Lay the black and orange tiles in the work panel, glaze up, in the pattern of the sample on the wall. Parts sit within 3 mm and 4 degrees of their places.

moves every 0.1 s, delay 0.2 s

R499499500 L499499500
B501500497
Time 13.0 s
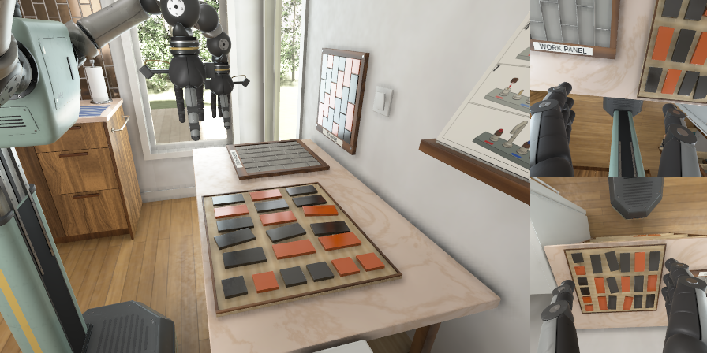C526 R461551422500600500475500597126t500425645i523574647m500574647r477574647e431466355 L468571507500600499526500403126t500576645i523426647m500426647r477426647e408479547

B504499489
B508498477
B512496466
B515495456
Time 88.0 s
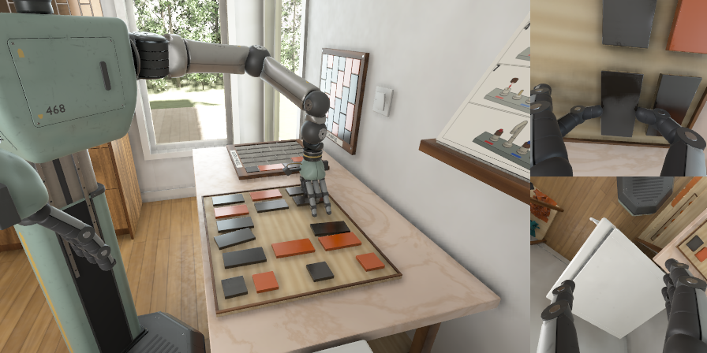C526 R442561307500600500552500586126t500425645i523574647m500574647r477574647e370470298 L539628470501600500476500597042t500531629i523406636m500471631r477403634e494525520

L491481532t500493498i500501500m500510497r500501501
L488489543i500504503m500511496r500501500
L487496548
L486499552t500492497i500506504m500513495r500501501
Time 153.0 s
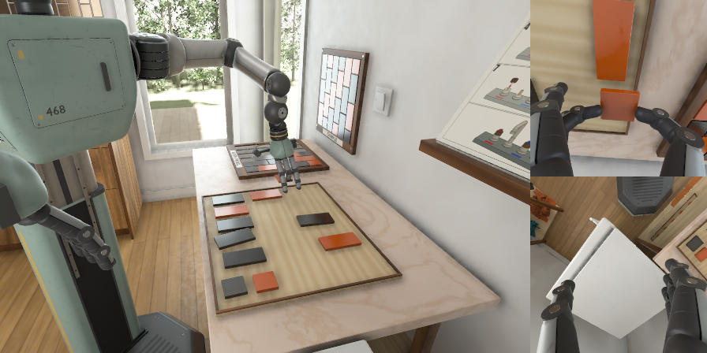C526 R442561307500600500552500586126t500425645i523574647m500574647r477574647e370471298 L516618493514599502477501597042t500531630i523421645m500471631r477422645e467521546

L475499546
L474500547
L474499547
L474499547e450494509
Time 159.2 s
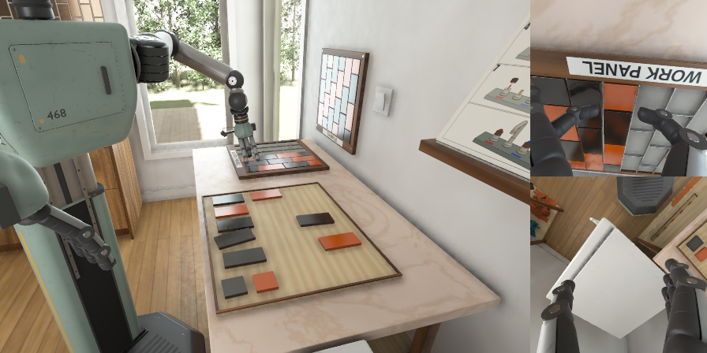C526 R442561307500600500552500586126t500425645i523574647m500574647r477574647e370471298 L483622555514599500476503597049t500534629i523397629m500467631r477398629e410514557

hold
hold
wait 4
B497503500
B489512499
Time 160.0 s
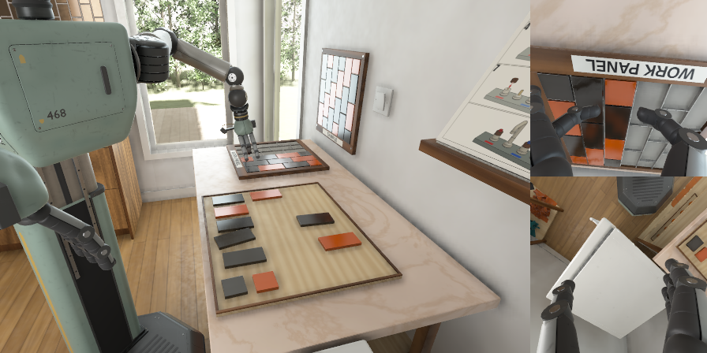C526 R442561307500600500552500586126t500425645i523574647m500574647r477574647e370471298 L483621555514599500476503597048t500534629i523397629m500468631r477398629e410513557

L498500502 B478524498
B469533498
B466535498
B468534498
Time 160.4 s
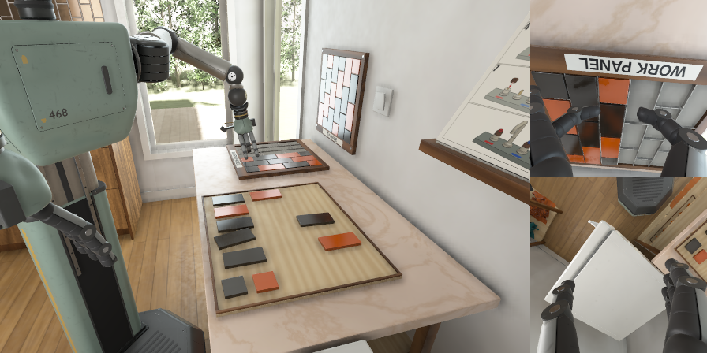C526 R439562314500600501552500585126t500425645i523574647m500574647r477574647e366472310 L482620562514599501476502597048t500534629i523397629m500468631r477398629e407513568

B476526498
B487514499
hold
hold
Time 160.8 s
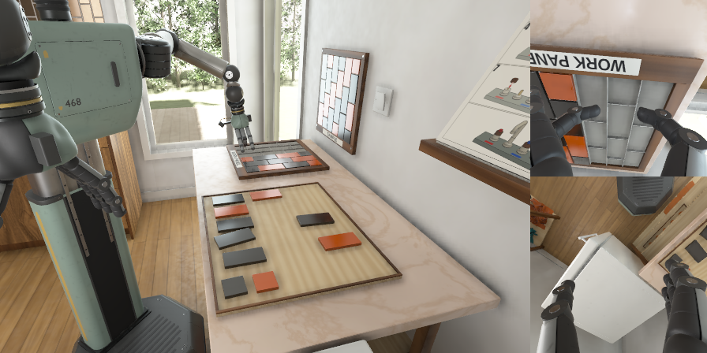C526 R434560335500600499552501585126t500425645i523574647m500574647r477574647e362472325 L478622583514599499477504597048t500534629i523397629m500468631r477398629e405513584

hold
hold
hold
hold
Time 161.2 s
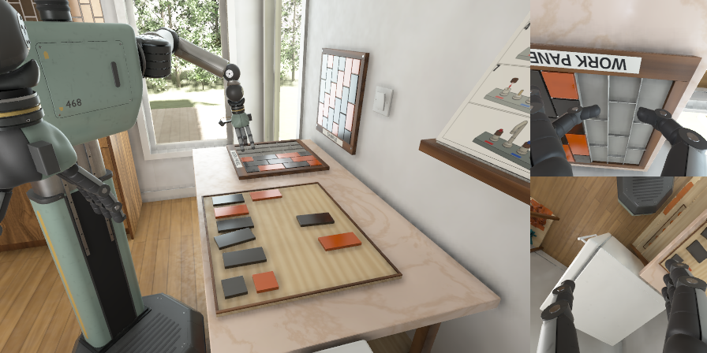C526 R435562331500600500553500585126t500425645i523574647m500574647r477574647e363472324 L479620579514599501477503597048t500534629i523397629m500468631r477398629e405513583

hold
hold
hold
Re502496498 Lm500499500e502496501
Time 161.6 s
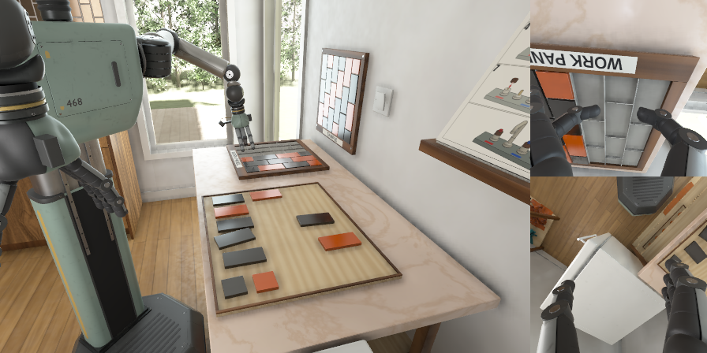C526 R435561334500600500552500585126t500425645i523574647m500574647r477574647e363471325 L479621581514599500477503597048t500534629i523397629m500468631r477398629e405513583

L499498496t500503503m500497503
L501498490
L503497475t500502503
L505495462500500501500
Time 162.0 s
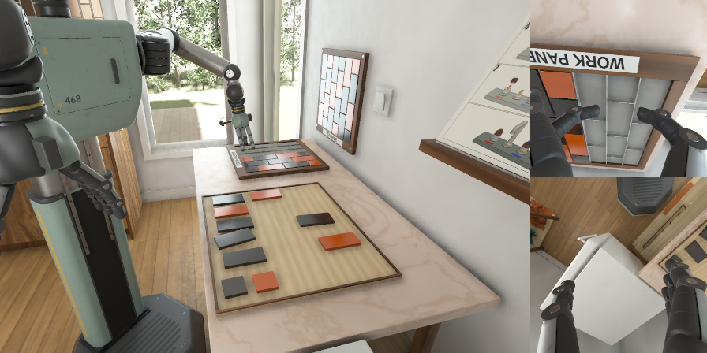C526 R435561333500600500552500585126t500425645i523574647m500574647r477574647e363470324 L479621580514599500477503597050t500535630i523397629m500467632r477398629e406512583

L507496452
L508497448500500501500e526507502
L507498446500500501500e532509501
L507499446500500501500e538509500
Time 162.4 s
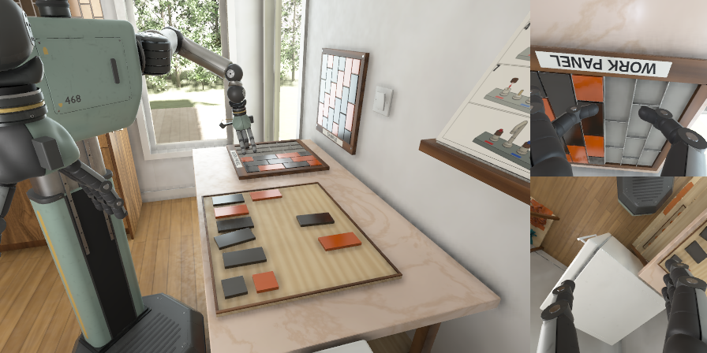C526 R435561333500600500552500585126t500425645i523574647m500574647r477574647e363471324 L482619563513599500477503597053t500536633i523397629m500465634r477398629e414513584

L507499448500500501500e542508498
L507499448499500501500e547508495
L506499448e551509492
L506499446500500501500e557509486
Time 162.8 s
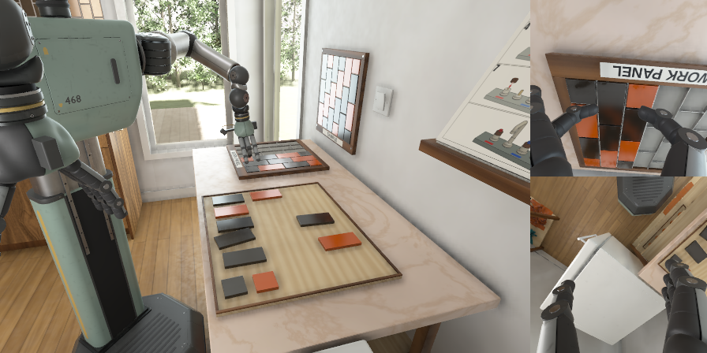C526 R435561333500600500552500585126t500425645i523574647m500574647r477574647e363470324 L485619540511599500477502597053t500536633i523397629m500465634r477398629e431516583

L505499446500500502500e560510481
L504499446
L504499447
L503499446500500501500
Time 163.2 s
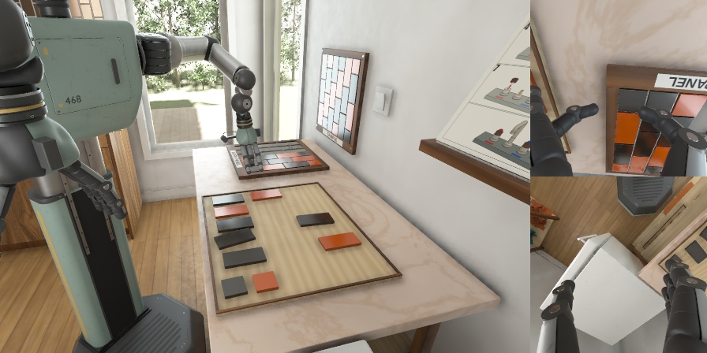C526 R435561333500600500552500585126t500425645i523574647m500574647r477574647e363470324 L488619516509600500477502597053t500536633i523397629m500465634r477398629e456520575

L503499446
L503499446499500501500
L502499446499500501500
L501499446500499502500e544501445
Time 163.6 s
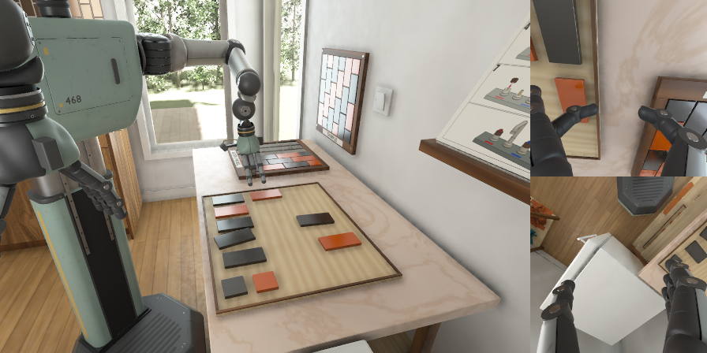C526 R435561333500600500552500585126t500425645i523574647m500574647r477574647e363470324 L490619493507600501477501597053t500536633i523397629m500465634r477398629e480524558

L500499446e541490441
Re502499501 L500498447500500501500e534483440
L499498447e528485439
L499499446e520491439
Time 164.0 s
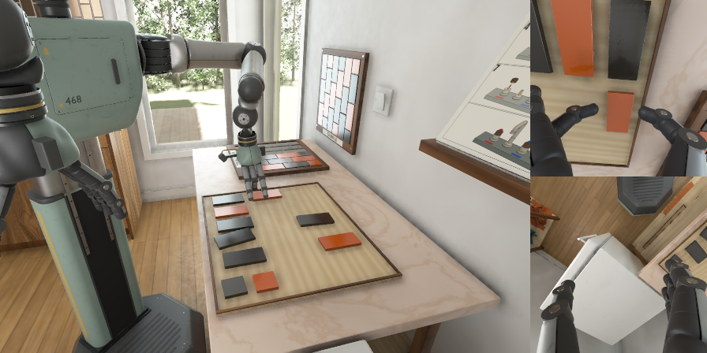C526 R435561333500600500552500585126t500425645i523574647m500574647r477574647e363470324 L491619470505600501476501597053t500536633i523397629m500465634r477398629e496521533

L499499447499500501500e515497445
L498499447499500502500e510494444
L497501446e507491442
L498504446500500501500e503496442
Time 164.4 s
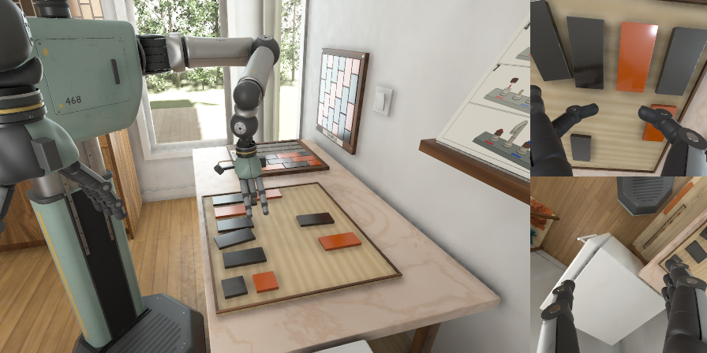C526 R434561333500600500552500585126t500425645i523574647m500574647r477574647e362470324 L492619446504600500476501597053t500536633i523397629m500465634r477398629e504518508

L497507447
L497509448499500501500
L496510449499500501500
L497510453499500501500
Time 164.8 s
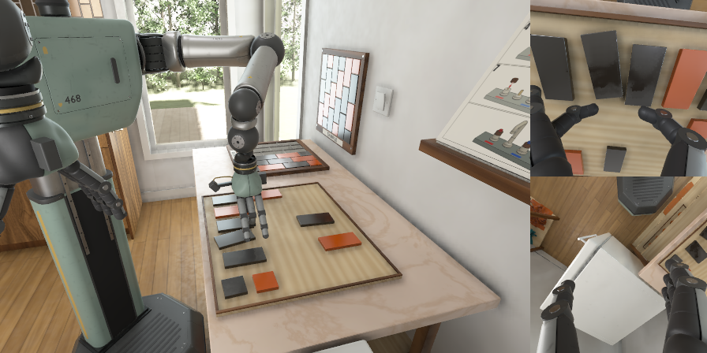C526 R434561332500600500552500585126t500425645i523574647m500574647r477574647e362470324 L491622423502600501476500597053t500536633i523397629m500465634r477398629e503519483

L497507461
L498504473
L498502484499500500500e494500483
L499500493
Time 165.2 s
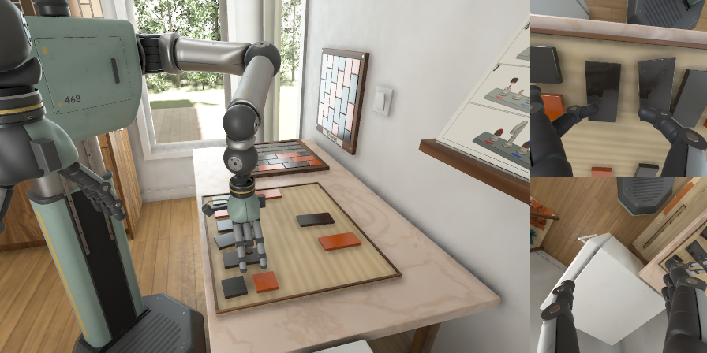C526 R434561332500600500552500585126t500425645i523574647m500574647r477574647e362470324 L490626404500600501476500597053t500536633i523397629m500465634r477398629e499523468

hold
L500499501
L500499502500500500500
hold
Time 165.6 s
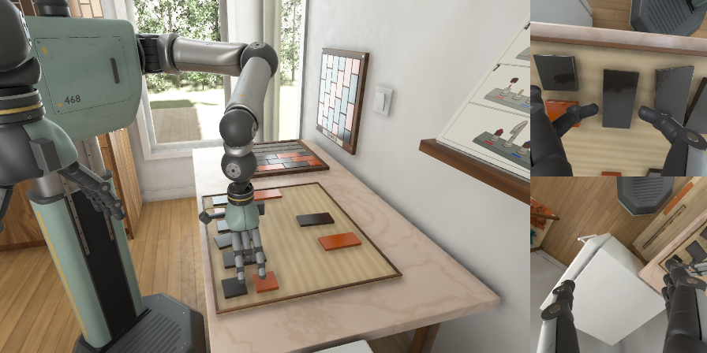C526 R434561333500600500552500585126t500425645i523574647m500574647r477574647e362470324 L490626400500600500476500597053t500536633i523397629m500465634r477398629e498522465

L500500501
L500505501
L501510502
L501511502
L501509502
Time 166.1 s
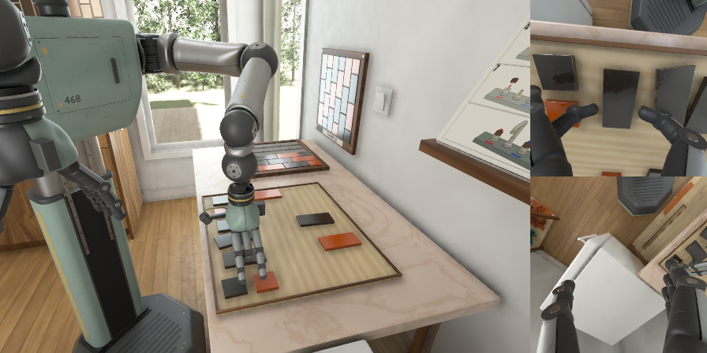C526 R434561332500600500552500585126t500425645i523574647m500574647r477574647e362470324 L490628401500600500476500597053t500536633i523397629m500465634r477398629e498524465

L500505502
L500503502
hold
hold
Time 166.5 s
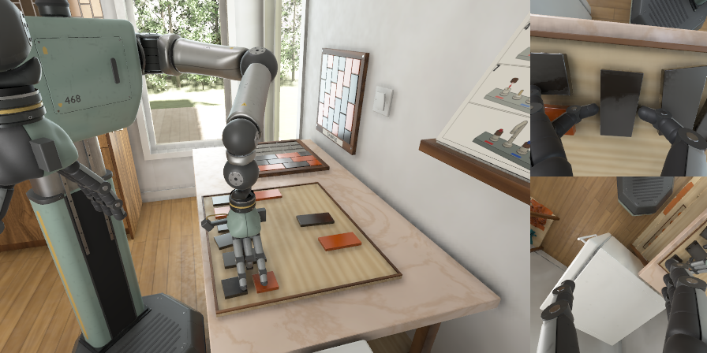C526 R434561332500600500552500585126t500425645i523574647m500574647r477574647e362470324 L490631401500600500476500597053t500536633i523397629m500465634r477397629e498525465

hold
Lt500496497m500504497
L500499501t500493497m500507497
Lt500490497m500510498
Lt500500499i500501501m500501500r500501501
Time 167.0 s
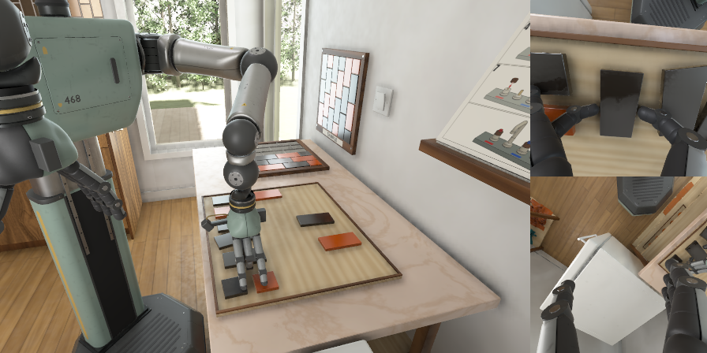C526 R434561332500600500552500585126t500425645i523574647m500574647r477574647e362470324 L491631401501600500476501597047t500533631i523397628m500468632r477397629e498525465

Lt500500499i500504504m500503500r500504503
L499500502t500501500i500506505m500503499r500505505
L499500502t500499500r500506505
Lt500494499i500504503m500508497
Lt500494498i500506505m500507497r500505504
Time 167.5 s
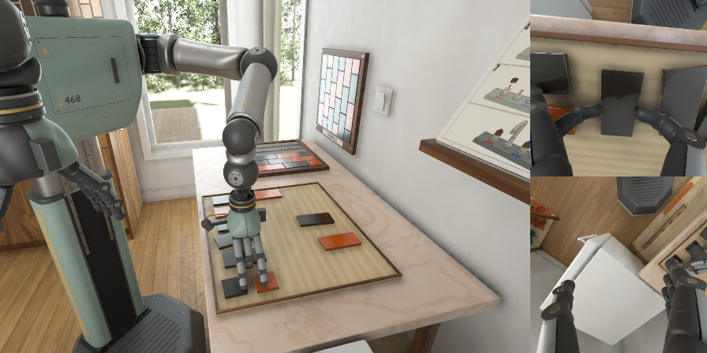C526 R434561332500600500552500585126t500425645i523574647m500574647r477574647e362470324 L491631400501600499476501597043t500532630i523399630m500471631r477399631e498525465

Li500506505r500506504
Lt500494498m500507497r500506505
L499500503t500493498i500506505m500508497r500506505
L499494503i500506505m500509496
L500487503502501500500
L500479504t500492497m500511496r500506504
